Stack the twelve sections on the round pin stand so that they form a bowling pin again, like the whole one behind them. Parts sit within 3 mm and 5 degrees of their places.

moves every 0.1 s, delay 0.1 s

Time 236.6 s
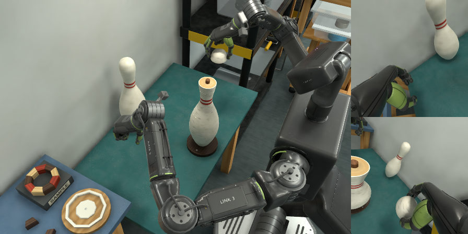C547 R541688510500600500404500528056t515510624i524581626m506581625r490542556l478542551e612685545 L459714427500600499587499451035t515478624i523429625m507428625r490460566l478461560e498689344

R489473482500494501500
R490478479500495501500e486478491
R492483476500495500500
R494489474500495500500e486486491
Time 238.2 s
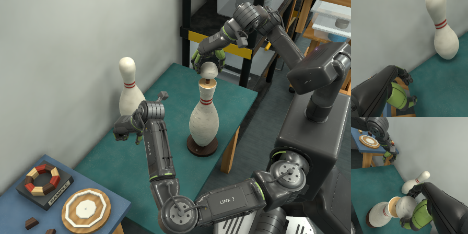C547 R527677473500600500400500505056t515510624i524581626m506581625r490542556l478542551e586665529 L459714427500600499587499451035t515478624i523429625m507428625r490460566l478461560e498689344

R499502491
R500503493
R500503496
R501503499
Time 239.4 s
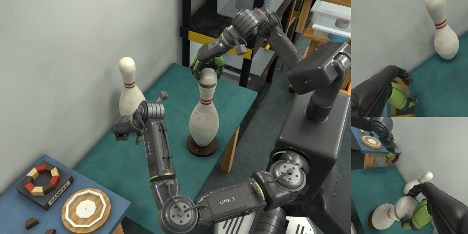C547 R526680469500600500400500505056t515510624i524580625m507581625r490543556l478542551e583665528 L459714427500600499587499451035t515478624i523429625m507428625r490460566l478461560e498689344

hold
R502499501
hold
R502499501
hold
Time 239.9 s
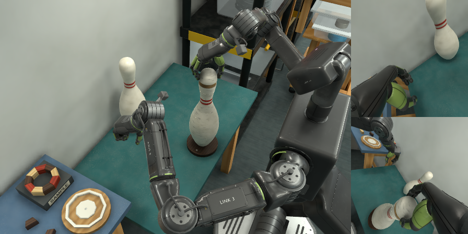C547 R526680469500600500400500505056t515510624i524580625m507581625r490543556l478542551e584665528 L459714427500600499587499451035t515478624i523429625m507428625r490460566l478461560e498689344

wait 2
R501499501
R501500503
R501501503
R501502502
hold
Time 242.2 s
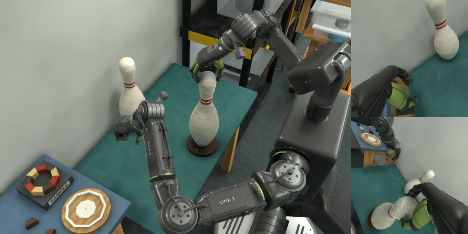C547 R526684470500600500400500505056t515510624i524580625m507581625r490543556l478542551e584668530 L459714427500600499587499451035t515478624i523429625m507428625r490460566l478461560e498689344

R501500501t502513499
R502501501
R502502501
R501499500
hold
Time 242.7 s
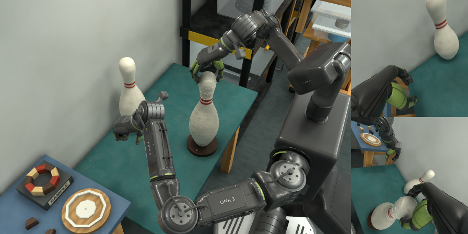C547 R526684470500600500400500505056t516509624i524580625m507581625r490543556l478542551e584668530 L459713427500600499587499451035t515478624i523429625m507428625r490460566l478461560e498689344

hold
Rt500513499
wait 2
Rt500510500i499494500m500496500
Rt500504500i500498500m500498500
Rt500499500i500501500m500501500
Rt500497500i500503500m500503500
Rt500495500i500505500m500505500
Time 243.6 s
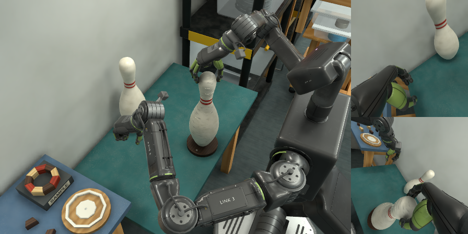C547 R526684470500600500400500505059t516508624i524581626m507582625r490543556l478542551e584668530 L459714427500600499587499451035t515478624i523429625m507428625r490460566l478461560e498689344

Rt500485500i500517500m500516500r500500503l500499501
Rt500485500i500517500m500517500r500498506l501498506
Rt500491500r500499504l500499504
Rr500498506l500499503
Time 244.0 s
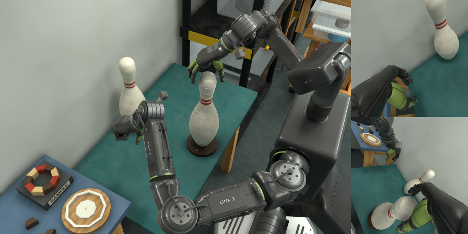C547 R526684470500600500400500505090t515493625i524599626m507598625r490542560l478540554e584668530 L459714427500600499587499451035t515478624i523429625m507428625r490460566l478461560e498689344

Rm499501500r500498503l501498503
Rr500498503l501498503
Rr500500502
Rl500500501
R502497500l500501501
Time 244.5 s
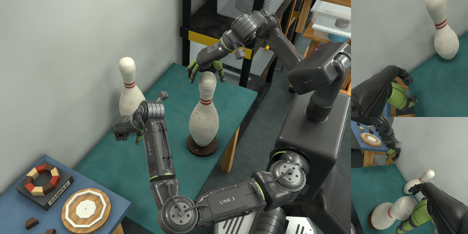C547 R526684470500600500400500505092t515493625i524600626m506600625r490540565l479538558e584668530 L459714427500600499587499451035t515478624i523429625m507428625r490460566l478461560e498689344

R502494500r500500501
R501488500l500501501
R500482501
R501476506
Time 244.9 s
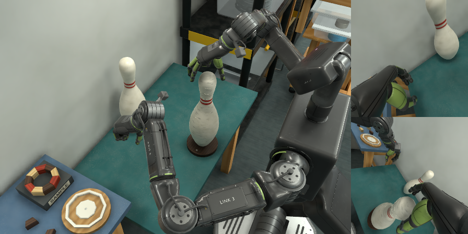C547 R526682470500600500400500505092t515493625i524600626m506600625r490540566l479539559e584667529 L459714427500600499587499451035t515478624i523429625m507428625r490460566l478461560e498689344

R503473513
R504479525
R505487536500501500500
R506495542500504500500
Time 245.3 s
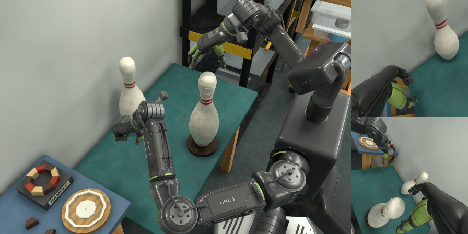C547 R527672476500600500400500505092t515493625i524600626m506600625r490540566l478539559e587664529 L459714427500600499587499451035t515478624i523429625m507428625r490460566l478461560e498689344

R507500542500507501500
R506508540500508501500
R506515539500508500500
R505520539500509500500
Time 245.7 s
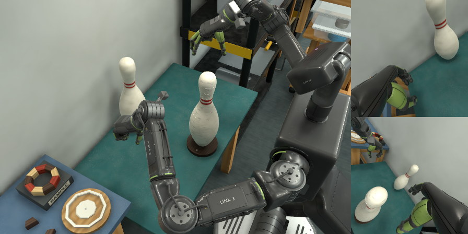C547 R529672494499600500401499514092t515493625i524600626m506600625r490540566l478539559e596668536 L459713427500600499587499451035t515478624i523429625m507428625r490460566l478461560e498689344

R504522537500509500500
R503523536501508500500
R504523535501508500500
R503521533500508500500
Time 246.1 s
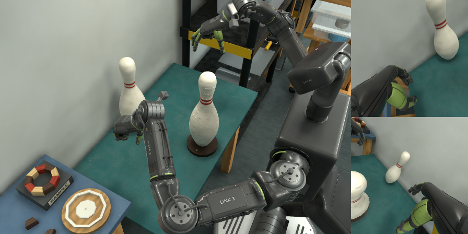C547 R531682511500600500404500526092t515493625i524600626m506600625r490540566l478539559e605677542 L459713427500600499587499451035t515478624i523429625m507428625r490460566l478461560e498689344

R503520532500508500500
R503519530500507500500
R504517527501507500500
R504513524501506500500
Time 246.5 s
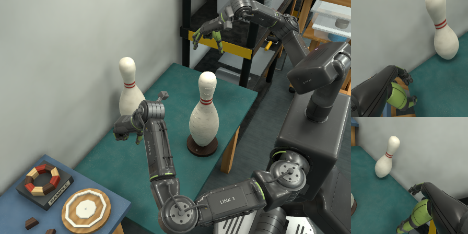C547 R532692525500600500407500537092t515493625i524600626m506600625r490540566l478539559e613683545 L459713427500600499587499451035t515478624i523429625m507428625r490460566l478461560e498689344

R503510520500504500500
R501508514
R501507509
R501505506
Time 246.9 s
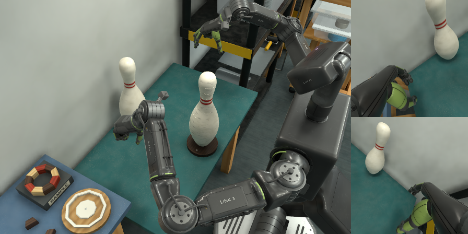C547 R533697535500600500410500543092t515493625i524600626m506600625r490540566l478539559e618686546 L459713427500600499587499451035t515478624i523429625m507428625r490460566l478461560e498689344

R501502503
hold
hold
hold
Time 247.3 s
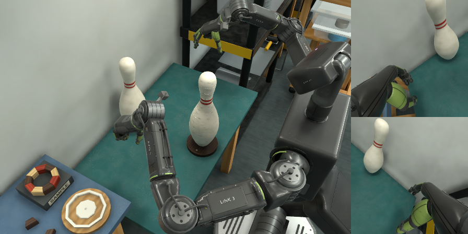C547 R533699536500600500410500543092t515493625i524600626m506600625r490540566l478539559e619687546 L459713427500600499587499451035t515478624i523429625m507428625r490460566l478461560e498689344

hold
hold
R500499498
hold
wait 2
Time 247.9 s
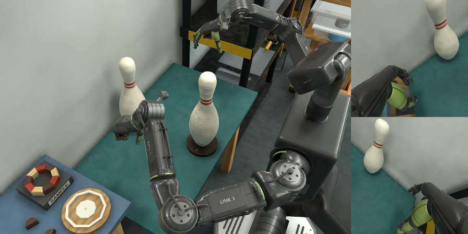C547 R533699536500600500410500543092t515493625i524600626m506600625r490540566l478539559e619687546 L459713427500600499587499451035t515478624i523429625m507428625r490460566l478461560e498689344

hold
hold
hold
hold
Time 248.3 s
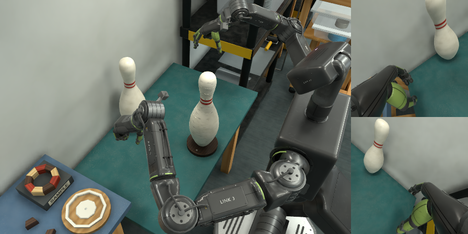C547 R533699536500600500410500543092t515493625i524600626m506600625r490540566l478539559e619687546 L459713427500600499587499451035t515478624i523429625m507428625r490460566l478461560e498689344

hold
hold
hold
hold
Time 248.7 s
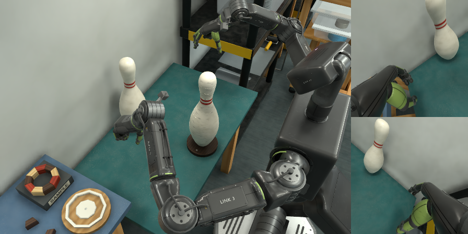C547 R533699536500600500410500543092t515493625i524600626m506600625r490540566l478539559e619687546 L459713427500600499587499451035t515478624i523429625m507428625r490460566l478461560e498689344

done
